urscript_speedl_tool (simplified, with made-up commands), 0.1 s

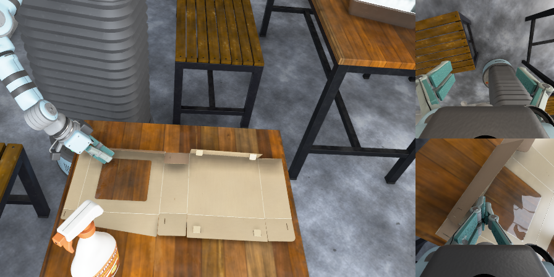R -217 874 687, 59 80 11, 50 -25 -83, 0. L 189 652 1396, 0 100 0, -15 0 -99, 120. Camera 1610, 7 74 67, 100 -10 0

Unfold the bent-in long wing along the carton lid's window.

right: speedl(in_tool([0.007, -0.003, 0.006, 0.13, -0.25, -0.50]), a=5)
right: rq_move(255)
left: speedl(in_tool([-0.001, -0.001, 0.000, 0.00, 0.00, 0.00]), a=5)
left: rq_move(0)
